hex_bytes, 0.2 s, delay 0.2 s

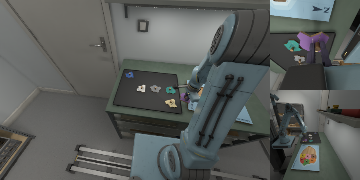R 330 546 364, -1 100 -1, 5 -1 -100, 13. Base. Camera 637, 0 79 61, 100 0 0

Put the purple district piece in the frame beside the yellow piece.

A5884B8047F57F480CFEF800800800
